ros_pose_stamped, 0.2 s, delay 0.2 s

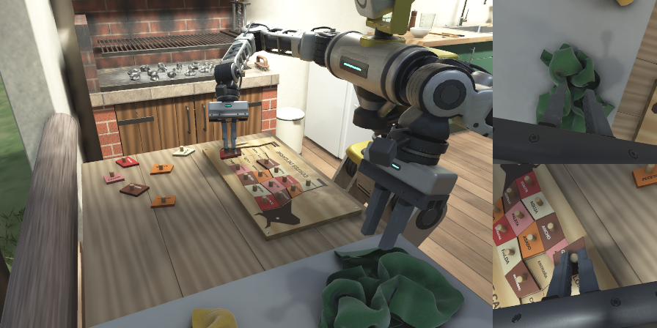R 390 -128 82, 13 57 -81, 98 -21 1, 10. L 314 420 173, 25 4 -97, 15 -99 0, 25. Base. Camera 613 746 498, -26 -84 -47, -95 30 0
right_pose: {position: {x: 0.3902, y: -0.1283, z: 0.0823}, orientation: {x: -0.740, y: -0.598, z: -0.241, w: 0.190}}
right_gripper: {position: 0.0103}
left_pose: {position: {x: 0.3143, y: 0.4199, z: 0.1732}, orientation: {x: -0.989, y: -0.074, z: -0.125, w: 0.010}}
left_gripper: {position: 0.0247}
base: {forward: 0.0000, left: 0.0000, turn_left: 0.000}

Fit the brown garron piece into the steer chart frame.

right_pose: {position: {x: 0.3079, y: -0.1891, z: 0.0808}, orientation: {x: -0.678, y: -0.669, z: -0.218, w: 0.213}}
right_gripper: {position: 0.0075}
left_pose: {position: {x: 0.3143, y: 0.4198, z: 0.1733}, orientation: {x: -0.989, y: -0.074, z: -0.125, w: 0.011}}
base: {forward: -0.0001, left: 0.0000, turn_left: 0.000}
